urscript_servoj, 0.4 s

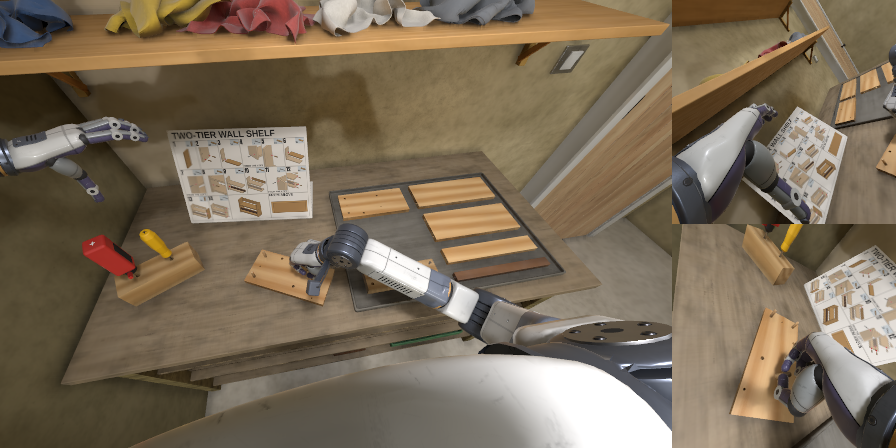R joints 20 25 -48 116 29 -72 11, 427 -12 61, -3 3 -100, 69 72 0, 0, tips 17 36 106, 19 54 108, 6 45 65, -10 42 58, -22 41 53. L joints 61 65 -49 83 133 -59 -61, 601 304 347, 25 -47 -84, -40 74 -54, 96, tips 15 31 112, 21 -124 112, 4 -124 113, -13 -125 109, -29 -121 88. Torso joints 799. Base. Head -14 52. Camera 123 -18 663, 60 -15 -79, -24 -97 0
servoj([0.3499, 0.4331, -0.8317, 2.0277, 0.5052, -1.2510, 0.1845]) # right
rq_move(255) # right
set_thumb([0.017, 0.036, 0.106]) # right
set_index([0.019, 0.054, 0.108]) # right
set_middle([0.006, 0.045, 0.065]) # right
set_ring([-0.010, 0.042, 0.058]) # right
set_little([-0.022, 0.041, 0.053]) # right
servoj([1.0635, 1.1404, -0.8639, 1.4498, 2.3247, -1.0259, -1.0616]) # left
rq_move(0) # left
set_thumb([0.015, 0.031, 0.112]) # left
set_index([0.021, -0.124, 0.112]) # left
set_middle([0.004, -0.124, 0.113]) # left
set_ring([-0.013, -0.125, 0.109]) # left
set_little([-0.029, -0.121, 0.088]) # left
set_torso([0.799])
set_base([0.000, 0.000, 0.0000])
set_head([-0.2429, 0.9085])

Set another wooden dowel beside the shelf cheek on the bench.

servoj([0.3221, 0.3325, -0.9049, 1.9714, 0.3128, -1.1878, 0.2228]) # right
set_thumb([0.018, 0.039, 0.105]) # right
set_index([0.019, 0.051, 0.105]) # right
set_ring([-0.010, 0.042, 0.057]) # right
set_little([-0.021, 0.041, 0.052]) # right
set_middle([0.004, -0.125, 0.113]) # left
set_base([0.000, 0.000, 0.0001])
set_head([-0.2412, 0.9079])
